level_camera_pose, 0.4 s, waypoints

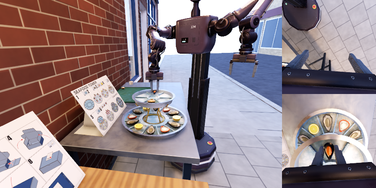R 77 293 920, 0 100 0, 98 0 -19, 27. L 611 205 885, 0 100 0, 69 0 -72, 110. Base. Camera 482, -2 33 95, 100 5 0
R519573480500600500598500481027 L653551471500600500569500428110 B500500500

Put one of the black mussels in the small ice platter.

R519573480500600500598500481042 B500499500
